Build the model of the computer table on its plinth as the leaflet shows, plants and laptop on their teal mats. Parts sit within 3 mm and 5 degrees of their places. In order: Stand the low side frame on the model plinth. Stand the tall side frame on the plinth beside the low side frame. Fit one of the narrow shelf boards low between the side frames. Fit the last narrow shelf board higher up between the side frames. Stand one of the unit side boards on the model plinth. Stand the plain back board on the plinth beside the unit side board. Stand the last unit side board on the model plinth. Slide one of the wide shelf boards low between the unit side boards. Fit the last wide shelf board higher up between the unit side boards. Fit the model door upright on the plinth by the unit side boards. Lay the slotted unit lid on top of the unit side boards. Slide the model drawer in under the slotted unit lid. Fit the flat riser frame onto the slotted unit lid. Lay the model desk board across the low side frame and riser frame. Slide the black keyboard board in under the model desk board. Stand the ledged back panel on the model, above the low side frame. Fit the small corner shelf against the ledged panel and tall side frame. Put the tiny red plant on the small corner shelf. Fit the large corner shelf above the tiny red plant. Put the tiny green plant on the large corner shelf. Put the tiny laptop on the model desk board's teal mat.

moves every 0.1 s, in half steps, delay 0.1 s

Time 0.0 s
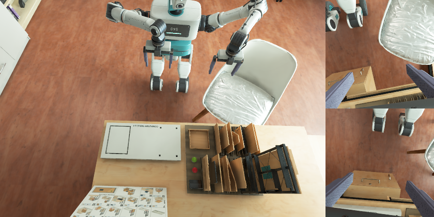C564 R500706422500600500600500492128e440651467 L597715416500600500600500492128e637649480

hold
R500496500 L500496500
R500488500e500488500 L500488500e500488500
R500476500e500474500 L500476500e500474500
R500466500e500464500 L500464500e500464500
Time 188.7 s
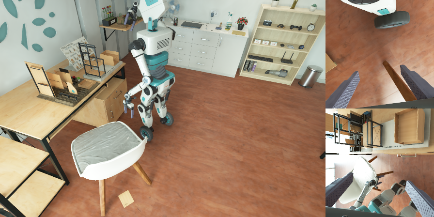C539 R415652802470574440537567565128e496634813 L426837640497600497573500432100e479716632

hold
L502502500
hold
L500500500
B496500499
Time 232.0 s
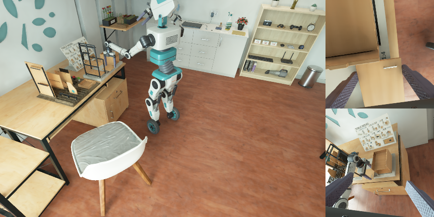C539 R445644825428566482531555578128e556639851 L361754763498600493595499468107e425697729

L500510500
L500516500
L500518500
L500518500
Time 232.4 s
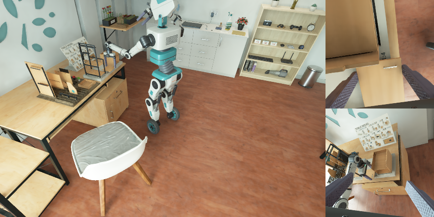C539 R445644825428567482531555578128e556639851 L361757763498600492595499468107e425698729

L500514500
L500508500
L500504500
hold
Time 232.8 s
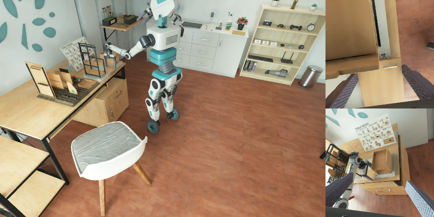C539 R445644825428567482531555578128e556639851 L361759763498600492595499468107e425698729

hold
L500500500499500498517
hold
hold
hold
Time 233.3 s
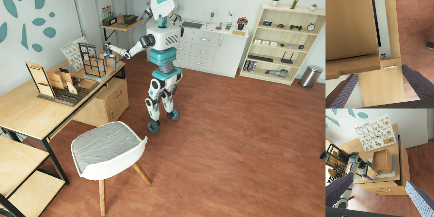C539 R445644825428566482531555578128e556639851 L361759763499600492595498468119e425698729

hold
hold
L500486500
L499472498500500502460
L496458493496506509460
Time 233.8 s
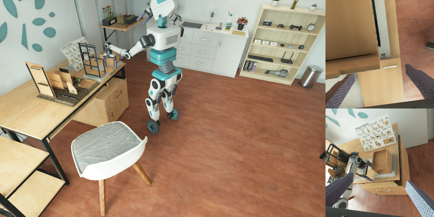C539 R445644825428567482531555578128e556639851 L361758763499600492595498468124e425698729

L496454483490514516460
L492462471483524529460
L488472462474532541460
L486480457470538548460
